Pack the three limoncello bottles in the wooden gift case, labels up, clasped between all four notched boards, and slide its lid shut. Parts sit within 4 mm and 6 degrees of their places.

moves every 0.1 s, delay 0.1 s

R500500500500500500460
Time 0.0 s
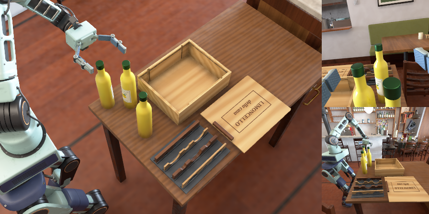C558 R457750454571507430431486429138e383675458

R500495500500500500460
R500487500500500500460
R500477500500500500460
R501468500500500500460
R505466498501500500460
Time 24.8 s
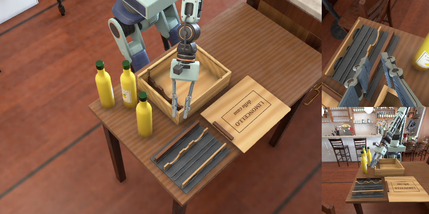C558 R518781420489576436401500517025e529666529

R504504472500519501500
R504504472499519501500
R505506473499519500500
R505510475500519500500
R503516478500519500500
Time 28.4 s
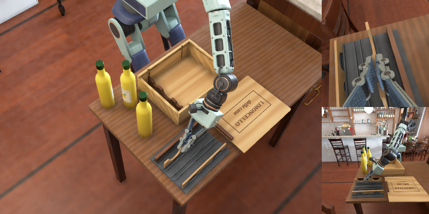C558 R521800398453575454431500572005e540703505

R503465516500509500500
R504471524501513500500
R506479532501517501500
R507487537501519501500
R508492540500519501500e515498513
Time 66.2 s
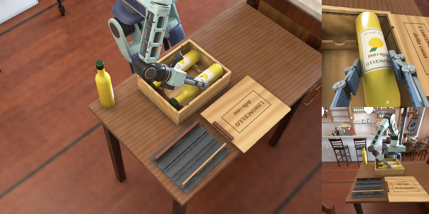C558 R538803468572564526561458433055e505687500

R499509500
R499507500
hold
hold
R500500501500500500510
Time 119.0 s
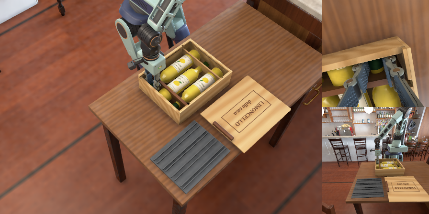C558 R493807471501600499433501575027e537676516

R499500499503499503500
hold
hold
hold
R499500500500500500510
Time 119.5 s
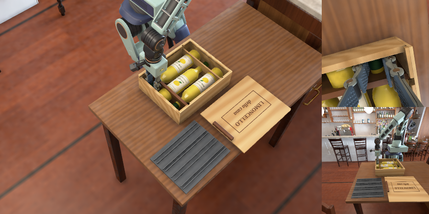C558 R493807470498600503433497574027e539678515

R499500500500500500509
hold
hold
R501496500
R501489500
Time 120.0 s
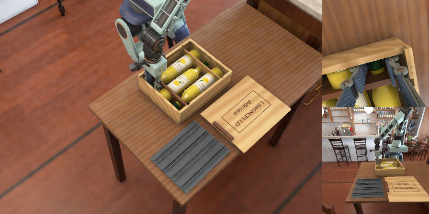C558 R492807470498600502433497575036e539678515

R500480500
R500470500
R501463500
R501457499
R504462496
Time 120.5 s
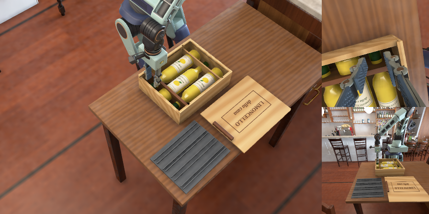C558 R493792470498600502433497574036e539669525

R509472490
R516486482
R523498474
R529505467500499500500
R533508464
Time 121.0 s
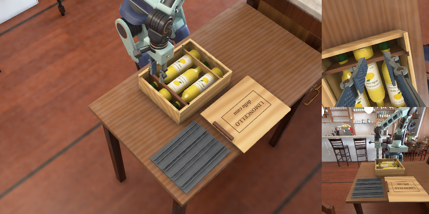C558 R501782461498600503433496574036e544672525

R531509466
R526511471
R518512480
R509514490
R503511496
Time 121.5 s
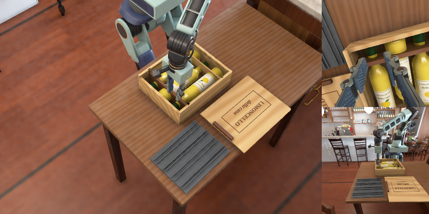C558 R514787447497600503433496574036e548681518

R501505499
R500501500500500500500
hold
hold
R499507501
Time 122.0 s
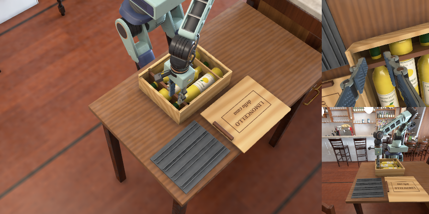C558 R515790446497600503433496574036e548683517

R499515501
R499524500
R500529500
R500526501
R500519501
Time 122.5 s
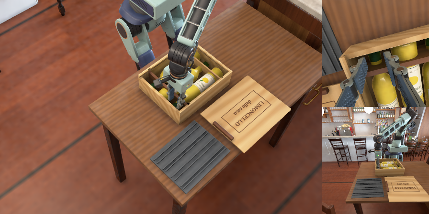C558 R515800446497600503433496574036e549688514

R500514500
R500512500
R500507500
hold
hold
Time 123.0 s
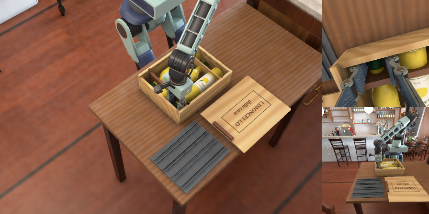C558 R515807446497600503433496574036e549691511

R500500500500501500464
hold
hold
hold
hold
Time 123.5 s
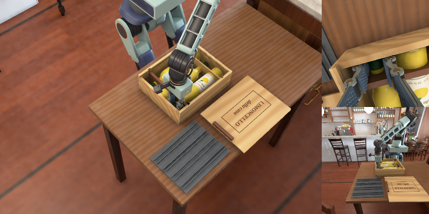C558 R515808446497600503433496575028e550692511

hold
hold
R500499500499500498500
R500499500497500497500
R499499500497500497500
R499499500497500497500
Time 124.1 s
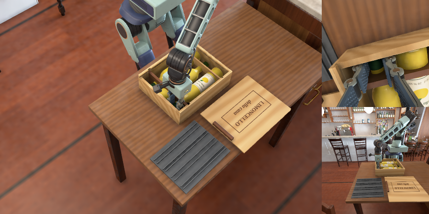C558 R515808446500600500433499574027e549690512

hold
hold
hold
hold
hold
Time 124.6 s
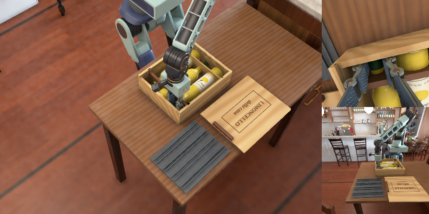C558 R514808446502600498433503574027e547688512

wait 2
R499498500500500500510
R499498500500500500509
R500499500
hold
R500497500
R500489500
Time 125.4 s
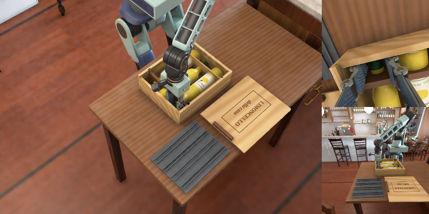C558 R514807446502600498433503574036e547688512

R500479500
R500469500
R501464500
R501464500500499500500
R501470499498496500500
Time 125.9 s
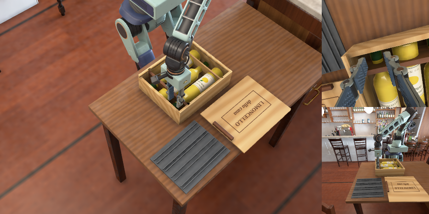C558 R514794446502600497433503574036e547682517

R502476498495491500500
R503482498493488501500
R505485497493485501500
R507488496492484501500
R508491495491484501500
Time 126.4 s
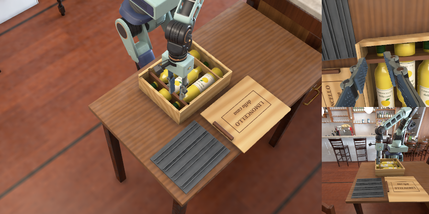C558 R516781445503599489421509560036e544672525

R510494494491484501500
R511497493491484501500
R512500493491484501500
R513501493491483501500
R513501493491483501500
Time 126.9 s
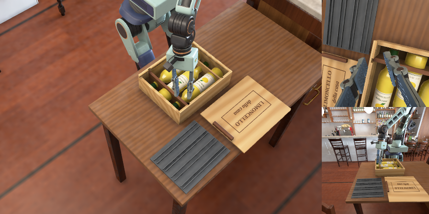C558 R521779442507596473406515531036e540665531

R514502492491484500500
R514502492491484500500
R515502492491483501500
R516502492491483501500
R517503491491484500500
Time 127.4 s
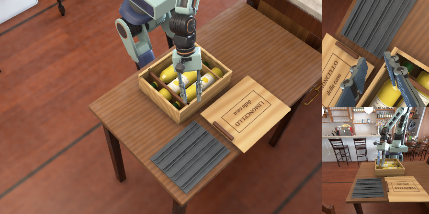C558 R529780437516591461401516497036e532662532

R518502490491484500500
R518502490491484501500
R520503490491483501500
R521504489491483501500
R524503487491483500500
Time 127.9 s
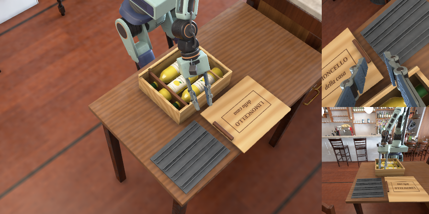C558 R539781432528584453407511465036e525662527

R528504485491483500500
R529507485492485501500
R530510485493487501500
R525516487494490500500
R517525491496493500500
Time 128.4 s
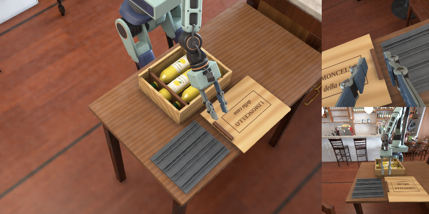C558 R554785424541577451421503438036e524668519

R509527495497496500500
R504522498
R500514500
hold
hold
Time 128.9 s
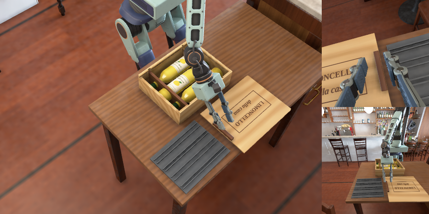C558 R560797421545575451426500433036e527676511

hold
hold
hold
R500501500
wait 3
R500508500500500500496
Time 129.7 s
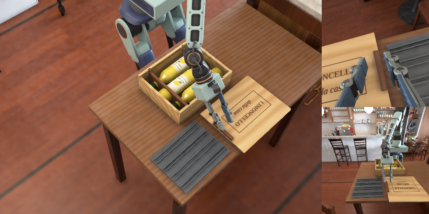C558 R559797421545575450426500433036e527676511

R500516500
R500522500
R500523500
R500520500
R500515500
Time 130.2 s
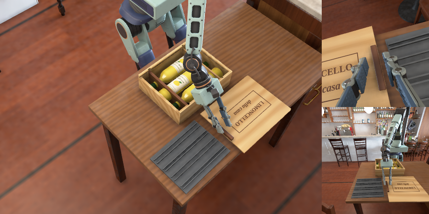C558 R559807422545575451426500433032e530683506

R500508500
hold
hold
R500501501501500501468
hold
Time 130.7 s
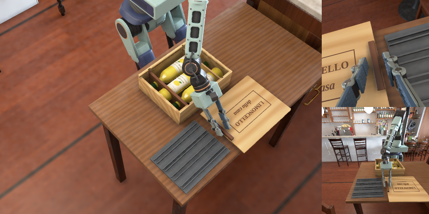C558 R559810421545575451426500433032e530685505

R500501500500500500500
hold
hold
R500500500
R500499500
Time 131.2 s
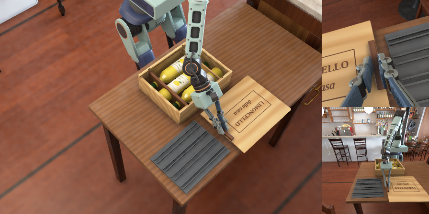C558 R559810422544575451426500433013e530685505

R500493500
R500484500
R499472500
R496463499
R487456497
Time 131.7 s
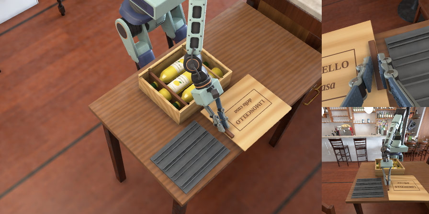C558 R559803422544575450426499433013e529680508

R477454496
R467456494
R462462492501499498500
R457468490
R454472490
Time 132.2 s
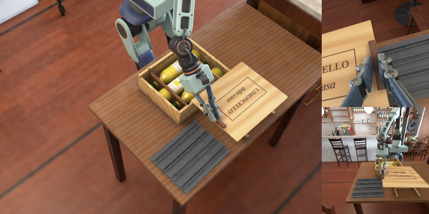C558 R545780419545575451426500432013e519668517

R452475490
R449478490
R448484490500500499500
R448488489
R448492489
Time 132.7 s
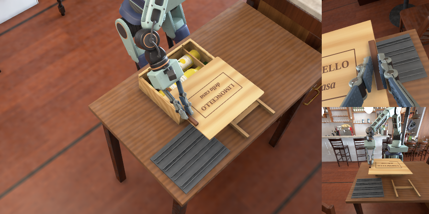C558 R518767413546575452427501432013e510667517

R446495489
R446499489500500499500
R445502489
R446506489500500499500
R447510490
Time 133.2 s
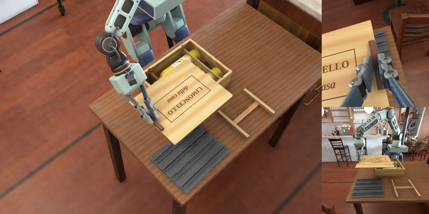C558 R489766407546575453428501431013e497675508

R449516490
R450519490500500500500
R452524490
R453527491500500499500
R457530492
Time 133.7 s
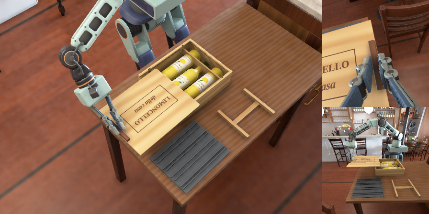C558 R458777401547575454428502430013e475698497

R461530495
R470527499
R479522503
R493514508
R503507510
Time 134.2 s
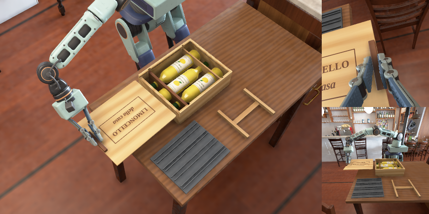C558 R441791400547575453428502430013e464713497

R506502507
hold
R500500501
hold
hold
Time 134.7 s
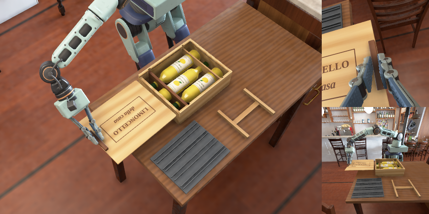C558 R443792403547575453428502430013e465710496

hold
R501500503501500499500
R501500505501499499500
R501500505502499499500
R502500505
R504500505
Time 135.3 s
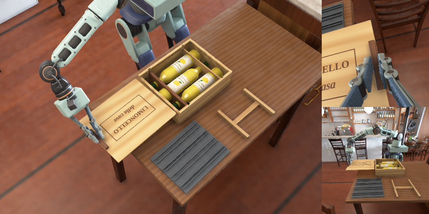C558 R443793404548575454429503430013e465710497

R505499505
R505499505
R504500504
R503501502501499500500
R501502501500499500500
